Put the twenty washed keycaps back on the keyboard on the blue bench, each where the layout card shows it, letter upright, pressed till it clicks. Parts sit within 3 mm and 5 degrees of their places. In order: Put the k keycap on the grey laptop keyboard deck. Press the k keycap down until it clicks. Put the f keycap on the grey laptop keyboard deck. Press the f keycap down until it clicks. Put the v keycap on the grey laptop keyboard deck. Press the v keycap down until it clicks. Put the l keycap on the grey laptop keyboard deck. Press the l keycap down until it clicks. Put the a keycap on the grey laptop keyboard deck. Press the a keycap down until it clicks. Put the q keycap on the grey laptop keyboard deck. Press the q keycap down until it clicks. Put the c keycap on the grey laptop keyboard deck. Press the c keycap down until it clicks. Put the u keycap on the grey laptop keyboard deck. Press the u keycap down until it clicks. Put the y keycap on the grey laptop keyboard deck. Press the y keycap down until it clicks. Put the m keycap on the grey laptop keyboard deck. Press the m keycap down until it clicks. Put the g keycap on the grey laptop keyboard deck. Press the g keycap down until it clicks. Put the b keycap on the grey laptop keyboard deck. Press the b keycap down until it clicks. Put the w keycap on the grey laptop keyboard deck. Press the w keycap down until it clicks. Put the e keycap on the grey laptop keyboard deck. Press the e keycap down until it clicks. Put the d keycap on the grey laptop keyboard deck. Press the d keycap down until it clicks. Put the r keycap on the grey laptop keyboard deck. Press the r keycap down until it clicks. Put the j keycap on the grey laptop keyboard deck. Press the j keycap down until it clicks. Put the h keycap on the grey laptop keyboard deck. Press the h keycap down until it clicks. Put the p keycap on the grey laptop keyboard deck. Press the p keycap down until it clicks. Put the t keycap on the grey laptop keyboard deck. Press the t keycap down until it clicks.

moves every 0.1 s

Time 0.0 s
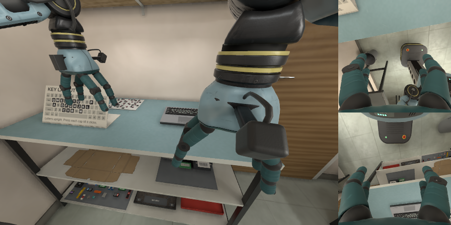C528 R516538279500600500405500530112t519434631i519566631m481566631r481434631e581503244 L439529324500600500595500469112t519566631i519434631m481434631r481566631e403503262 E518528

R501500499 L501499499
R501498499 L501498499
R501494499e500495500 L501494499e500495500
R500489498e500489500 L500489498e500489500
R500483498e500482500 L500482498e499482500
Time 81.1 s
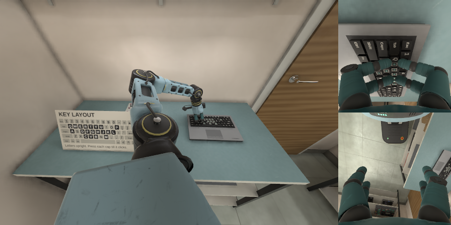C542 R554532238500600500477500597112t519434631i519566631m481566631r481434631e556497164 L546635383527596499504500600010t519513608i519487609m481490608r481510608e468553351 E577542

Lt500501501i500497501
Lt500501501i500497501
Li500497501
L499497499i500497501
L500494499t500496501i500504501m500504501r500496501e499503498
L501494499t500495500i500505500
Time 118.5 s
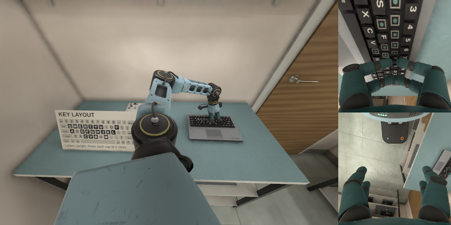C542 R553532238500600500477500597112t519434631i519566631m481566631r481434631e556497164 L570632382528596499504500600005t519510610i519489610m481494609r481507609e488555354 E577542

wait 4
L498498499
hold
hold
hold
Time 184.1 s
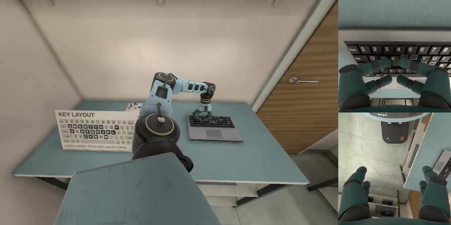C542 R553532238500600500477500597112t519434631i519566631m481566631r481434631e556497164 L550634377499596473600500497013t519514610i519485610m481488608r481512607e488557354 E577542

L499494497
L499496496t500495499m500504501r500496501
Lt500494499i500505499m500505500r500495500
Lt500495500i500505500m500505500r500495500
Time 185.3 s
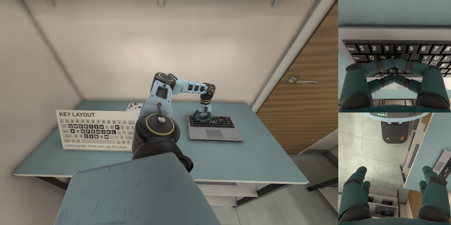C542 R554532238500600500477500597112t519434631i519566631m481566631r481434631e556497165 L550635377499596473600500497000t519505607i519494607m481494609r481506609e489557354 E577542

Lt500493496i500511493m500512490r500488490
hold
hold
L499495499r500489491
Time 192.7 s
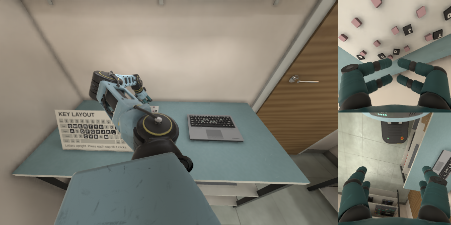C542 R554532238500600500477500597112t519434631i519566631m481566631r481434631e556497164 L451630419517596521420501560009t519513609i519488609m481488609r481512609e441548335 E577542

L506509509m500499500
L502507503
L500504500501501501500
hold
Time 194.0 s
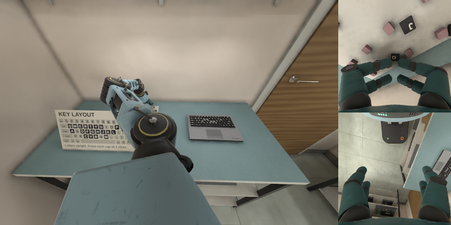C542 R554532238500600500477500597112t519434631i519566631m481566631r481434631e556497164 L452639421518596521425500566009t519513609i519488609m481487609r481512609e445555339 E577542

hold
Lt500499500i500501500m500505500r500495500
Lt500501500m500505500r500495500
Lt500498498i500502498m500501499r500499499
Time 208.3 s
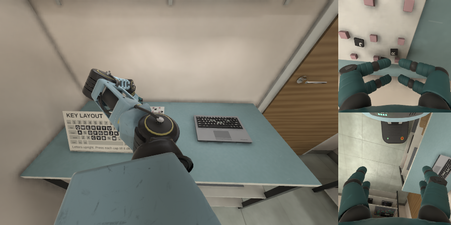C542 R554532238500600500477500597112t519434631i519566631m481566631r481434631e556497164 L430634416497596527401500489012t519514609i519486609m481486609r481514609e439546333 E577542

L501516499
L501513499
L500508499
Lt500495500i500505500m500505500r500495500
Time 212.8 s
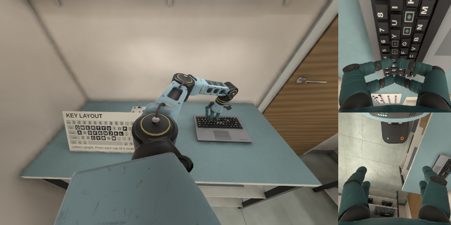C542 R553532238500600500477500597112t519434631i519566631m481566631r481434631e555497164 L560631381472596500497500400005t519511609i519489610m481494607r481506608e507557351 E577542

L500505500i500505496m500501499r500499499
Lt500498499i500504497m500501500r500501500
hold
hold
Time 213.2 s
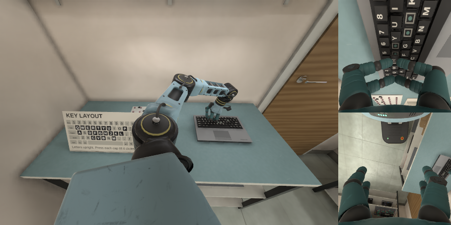C542 R553532238500600500477500597112t519434631i519566631m481566631r481434631e555497164 L560632381473596501497500400006t519511610i519489609m481493608r481508608e507557351 E577542

Lr500499500
hold
hold
L498498498
hold
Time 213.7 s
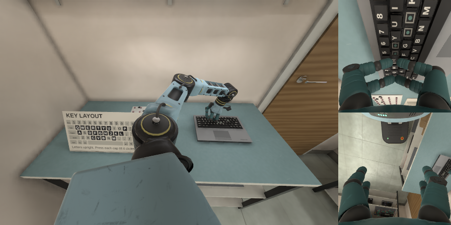C542 R553532238500600500477500597112t519434631i519566631m481566631r481434631e555497164 L560632381473596501497500400006t519511610i519489609m481494608r481508608e507557351 E577542

hold
hold
L499503499500501501500t500497498m500501499r500498498
L498507498t500496497i500506496m500503498r500496497
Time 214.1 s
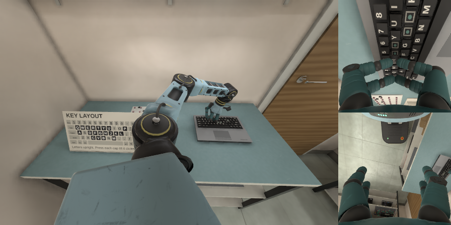C542 R553532238500600500477500597112t519434631i519566631m481566631r481434631e555497164 L560632381472596501497500400005t519511610i519489609m481494608r481507608e507557351 E577542

L498508498
L499506498i500505496r500497498
L500503499t500499500i500502499m500501500r500499500
Lt500501500i500499500m500498500r500502500
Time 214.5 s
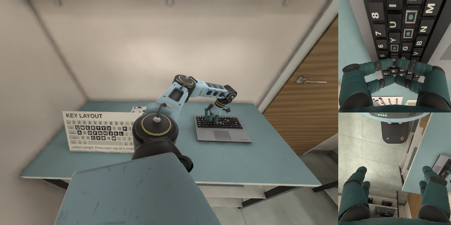C542 R553532238500600500477500597112t519434631i519566631m481566631r481434631e555497164 L560635380472596501496500400006t519511609i519489609m481494608r481507608e508558350 E577542

Lt500504500i500497500m500496500r500504500
Lt500505500i500496500m500496500r500505500
Li500497500
Lm500498500
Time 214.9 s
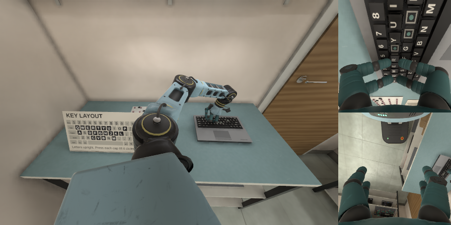C542 R553532238500600500477500597112t519434631i519566631m481566631r481434631e555497164 L560635381472596501496500400012t519514609i519486609m481490608r481512608e508558350 E577542

hold
Lt500503502
L499497498
L499494498t500496501i500505500m500504501r500496501
L498494499t500495500
L497496499t500494499i500505500m500504501r500496501
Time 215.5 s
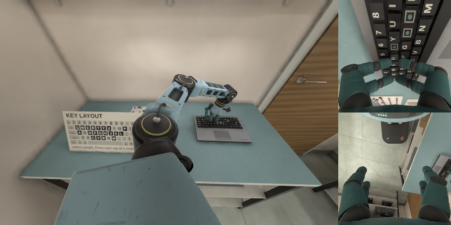C542 R553532238500600500477500597112t519434631i519566631m481566631r481434631e555497164 L559633380472596501496500400008t519512610i519489609m481491609r481510609e507558351 E577542

L497498499t500494499i500505500m500505500r500495500
Lt500495500i500505500r500495500
L499500499t500495500i500505500r500496500
L499501499t500498499i500503498m500504498r500496498
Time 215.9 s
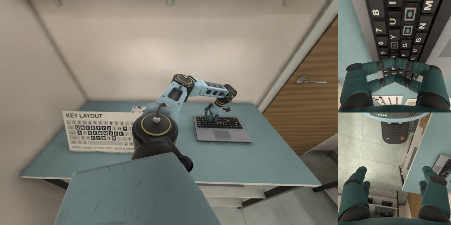C542 R553532238500600500477500597112t519434631i519566631m481566631r481434631e555497164 L559633380472596501496500400000t519506610i519493610m481494610r481507610e507558351 E577542

L499503499t500498498i500504497m500505497r500495497
L499504499
L499506499i500503498
L499508499t500497498i500505497m500506496r500494496
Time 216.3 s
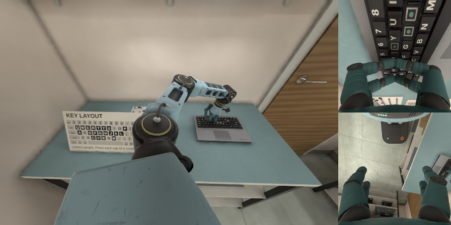C542 R553532238500600500477500597112t519434631i519566631m481566631r481434631e556497165 L559635381472596501496500400000t519506608i519494608m481494610r481506610e507558351 E577542

L499508499t500495496i500508494m500510492r500490492
Lt500493495i500511492m500513489r500487489
hold
hold
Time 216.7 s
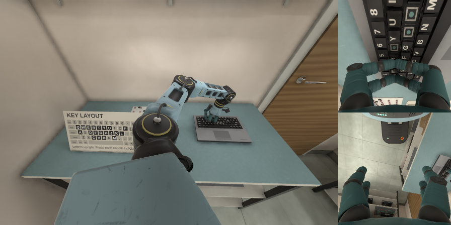C542 R554532239500600500477500597112t519434631i519566631m481566631r481434631e556497165 L559635381473596501496500400000t519505606i519495606m481495609r481505610e508559351 E577542

L499495500t500494497m500512490
L499486500500499501500i500510494r500488490
L494479500500496501500t500497498i500506496m500507493r500492493
L486476499500491501500t500504500i500498499m500498497r500501497
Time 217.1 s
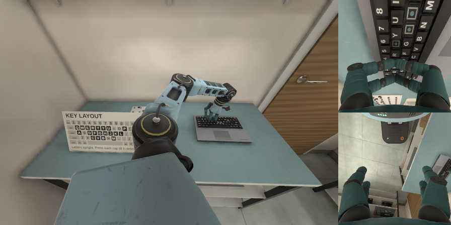C542 R553532238500600499477500597112t519434631i519566631m481566631r481434631e555497164 L558632381473596501498500400000t519505608i519495608m481495609r481506610e505557351 E577542

L472479500500481500500t500508501i500492501m500492499r500508499
L458485503500469500500t500508501i500491501m500492500r500508500
L444491506500458500500m500493501
L435496508499450501500t500502501
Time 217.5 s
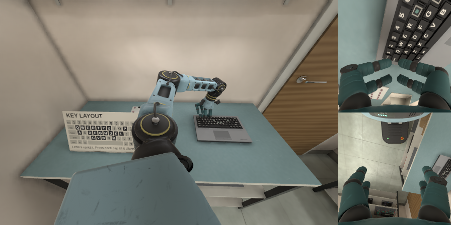C542 R553532238500600500477500597112t519434631i519566631m481566631r481434631e555497164 L543626382475596491537500407011t519514609i519487609m481487609r481513609e493555354 E577542

L430498508499445501500
L429499509499443500500
L430499510500443500500
Re500500500 L430499511500444500500e444496486
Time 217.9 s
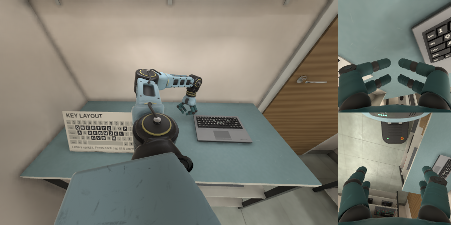C542 R554532238500600500477500597112t519434631i519566631m481566631r481434631e556497164 L519626385487596477587500451012t519514609i519486609m481486609r481514609e472552352 E577542

L432499513499444501500e449498483
L433499514499444500500e453499480
L433500516499444500500e458498480
L432499518500444500500e461498478
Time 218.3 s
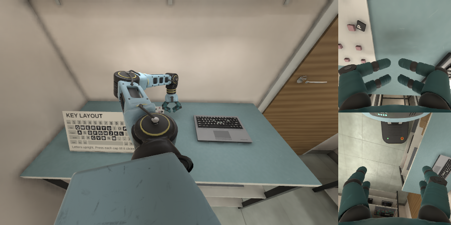C542 R554532238500600500477500597112t519434631i519566631m481566631r481434631e556497164 L496626390505596473598500518012t519514609i519486609m481486609r481514609e454552345 E577542

L432499519500444501500e467499479
L431499521500444501500e472500480
L431500522500445500500e477501483
L431502523500446500500e483505485
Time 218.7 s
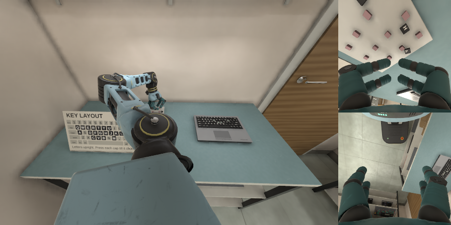C542 R554532238500600500477500597112t519434631i519566631m481566631r481434631e556497164 L473626398521596482565500576012t519514609i519486609m481486609r481514609e443551338 E577542

L437505521500450500500
L445509519501457501500
L459511513501469501500
L474512509501480501500
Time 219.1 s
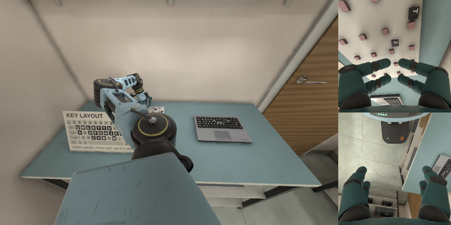C542 R554532238500600500477500597112t519434631i519566631m481566631r481434631e556497164 L455630405527596494521500598012t519514609i519486609m481486609r481514609e440554335 E577542

L488510504
L495508501
L499505500
hold
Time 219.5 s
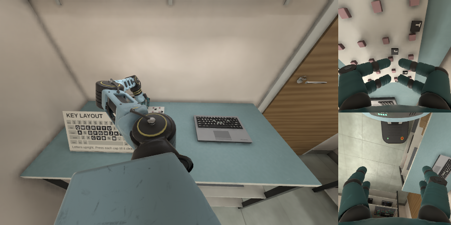C542 R554532238500600500477500597112t519434631i519566631m481566631r481434631e556497164 L453633406527596496516500599012t519514609i519486609m481486609r481514609e441556335 E577542

L500500499
hold
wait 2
L500499499500499500500
L500501499
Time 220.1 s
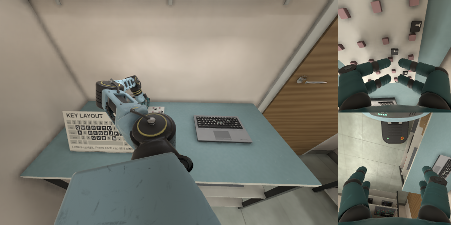C542 R554532238500600500477500597112t519434631i519566631m481566631r481434631e556497164 L453633406527596496516500599012t519514609i519486609m481486609r481514609e441556335 E577542

L500507499
L500514498
L500516498
L500513499
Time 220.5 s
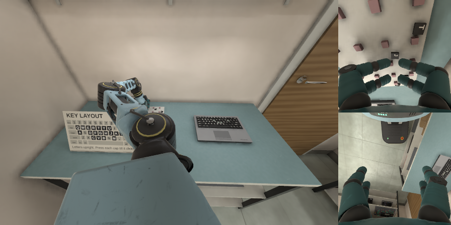C542 R554532238500600500477500597112t519434631i519566631m481566631r481434631e556497164 L453636406527596496515500599012t519514609i519486609m481486609r481514609e442558336 E577542

L500508499
Lt500495500i500505500m500505500r500495500
hold
Lt500495500m500505500r500495500
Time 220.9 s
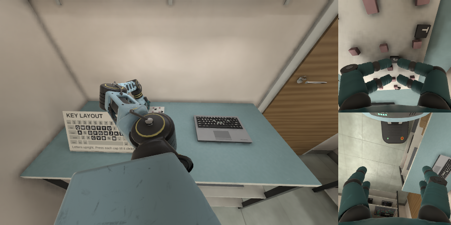C542 R554532238500600500477500597112t519434631i519566631m481566631r481434631e556497164 L453639406527596496515500599007t519511609i519488609m481489609r481511609e442559336 E577542

Lt500500499i500505500m500505500r500495500
Lt500501500i500500499m500505500r500495500
Li500500499m500505500
Lt500497498i500502498m500501498r500499498
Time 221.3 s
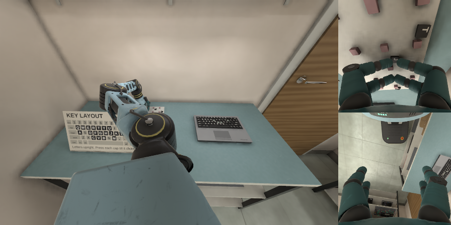C542 R554532238500600500477500597112t519434631i519566631m481566631r481434631e556497164 L453639406527596496515500599006t519511609i519489609m481493610r481506610e442559336 E577542

Lt500495497i500505497m500503496r500497496
Li500506497
hold
Lt500496498
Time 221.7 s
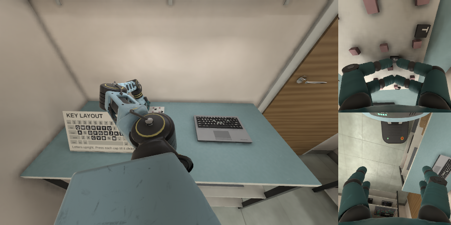C542 R554532238500600500477500597112t519434631i519566631m481566631r481434631e556497164 L453639406527596496515500599006t519510609i519489609m481494608r481506608e442559336 E577542

hold
hold
L500495499
L501490499
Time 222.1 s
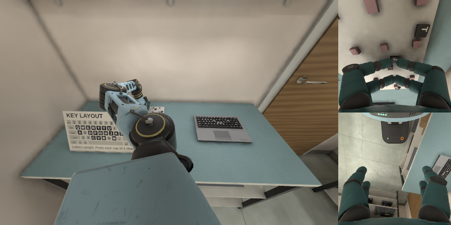C542 R554532238500600500477500597112t519434631i519566631m481566631r481434631e556497164 L453638406527596496515500599006t519510609i519489609m481494607r481506608e442559336 E577542

L505484498
L513480496
L527478492
L542477488500499500500e491484493
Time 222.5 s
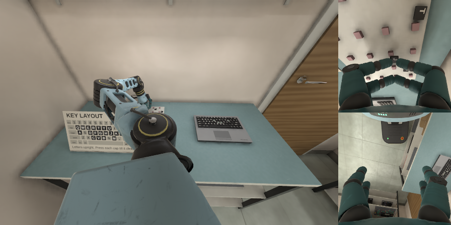C542 R554532238500600500477500597112t519434631i519566631m481566631r481434631e556497164 L459632404527596496515500599006t519510609i519489610m481494607r481506608e440554335 E577542

L558479485e495485494
L569482482500498499500e499487499
L576489481e506488505
L578494480500498499500e511492510
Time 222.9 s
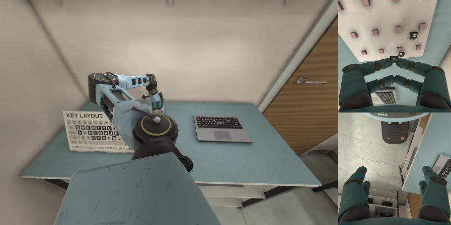C542 R554532238500600500477500597112t519434631i519566631m481566631r481434631e556497164 L483626399526596497513499599005t519510609i519489610m481494607r481506608e439548334 E577542

L578498480499498499500e517495515
L578499480499498499500e522499519
L577500480499498499500e526502521
L577499480500498499500
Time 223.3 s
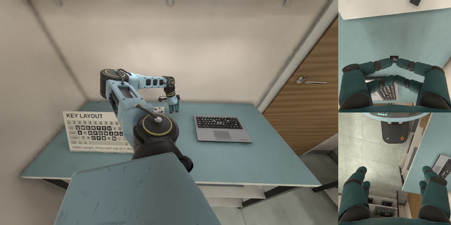C542 R554532238500600500477500597112t519434631i519566631m481566631r481434631e556497164 L507627393526596497511500599005t519510609i519489610m481494607r481506608e446548340 E577542

L577499480500498499500
L577498480500498499500
L577499480500498499500
L577499480500498499500
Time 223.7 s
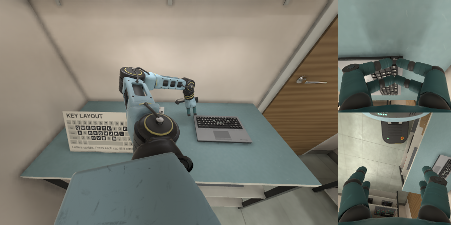C542 R554532238500600500477500597112t519434631i519566631m481566631r481434631e556497164 L537627386527596497508500600005t519510609i519489610m481494607r481506608e459549348 E577542

L576499480501498499500
L576499480501498499500
L577498480501498499500i500507495
L575499481500498499500
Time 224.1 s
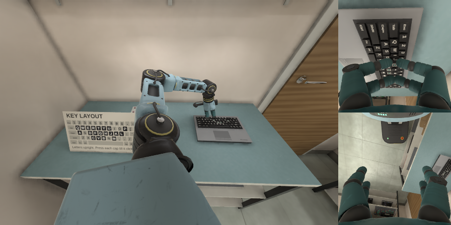C542 R554532238500600500477500597112t519434631i519566631m481566631r481434631e556497164 L565627380527596498506500600005t519510609i519489610m481494607r481506608e478553353 E577542

L569502482
L559506485501498499500
L542509489
L526510493
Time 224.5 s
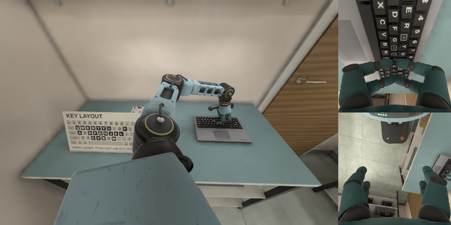C542 R553532238500600500477500597112t519434631i519566631m481566631r481434631e555497164 L583629376527596498504501600005t519510609i519489610m481494607r481506608e497558353 E577542

L512509496
L504508498e507500498
Lt500498499i500505495m500501499r500499499
L499502500t500498500i500504497m500500501
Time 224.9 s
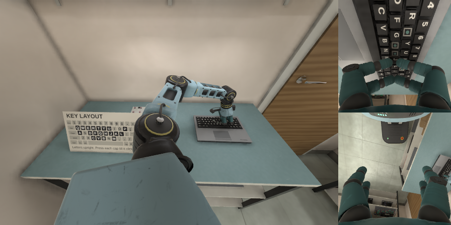C542 R553532238500600500477500597112t519434631i519566631m481566631r481434631e555497164 L586633375528596499504500600006t519510610i519489609m481493608r481506608e501559352 E577542

Lm500501500
Lr500499500
Lt500498498m500501499
hold
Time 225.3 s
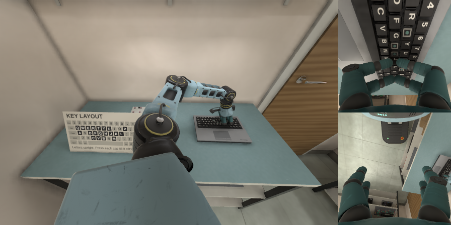C542 R553532238500600500477500597112t519434631i519566631m481566631r481434631e555497164 L586633375528596499504500600005t519510610i519489609m481493608r481507608e501559352 E577542

hold
L499502499t500496497i500506496m500503498r500497498
L498505499r500496497
L499506499t500495497m500504497
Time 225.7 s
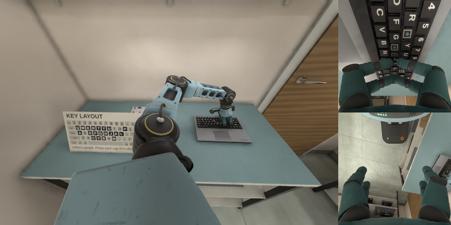C542 R553532238500600500477500597112t519434631i519566631m481566631r481434631e555497164 L586634375528596499504500600005t519511610i519489609m481493608r481506608e501559352 E577542

L499505499t500496498i500505497m500503498r500497498
Lt500499499i500502499m500501499r500499499
Lt500501500i500499500m500499500r500502500
Lt500504500i500497500m500496500r500504500
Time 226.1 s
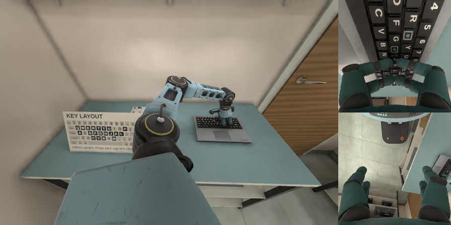C542 R553532238500600500477500597112t519434631i519566631m481566631r481434631e555497164 L586635375528596499504500600006t519511610i519489609m481493608r481507608e501560352 E577542

Lt500505500i500495500m500495500r500504500
Lt500504500i500498500m500496500
Lr500502500
Lt500502501
hold
L499497499t500502501
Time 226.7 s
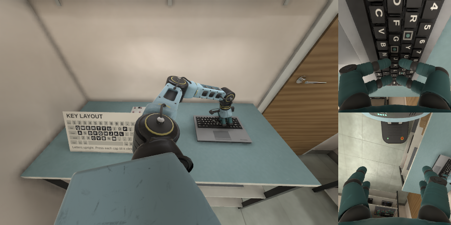C542 R553532238500600500477500597112t519434631i519566631m481566631r481434631e556497164 L586635375528596499503500600012t519514609i519486609m481488608r481511608e501560352 E577542

L500494499t500495500i500505500m500504501r500496501
L501494499
L503495498t500494499i500505500m500504501r500496501
L503498498t500495499i500505500m500505500r500496500
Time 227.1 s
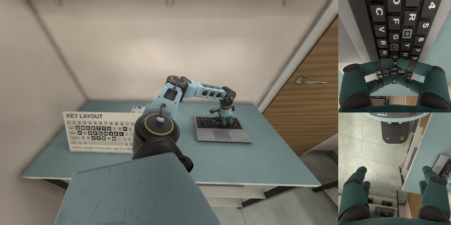C542 R553532238500600500477500597112t519434631i519566631m481566631r481434631e556497164 L587634375528596499504500600004t519510609i519490609m481492609r481507609e501559352 E577542

Lt500495500i500505500
L500500499t500499500i500501500m500501500r500499500
L499501499t500498498i500503497m500504497r500495497
L499502499t500499499i500503498m500504498r500496498
